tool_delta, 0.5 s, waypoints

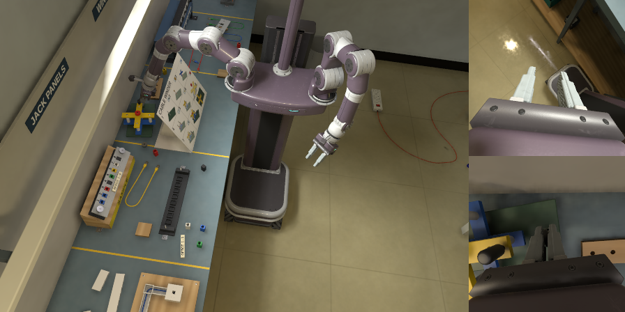R -402 1502 1379, -38 92 -2, -4 0 100, 11. L 430 1363 946, -41 87 -29, -58 1 82, 41. Base. Camera 1553, 5 82 57, 100 -6 0

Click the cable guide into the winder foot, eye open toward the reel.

R492498513500499500489 L500500500 B500500500
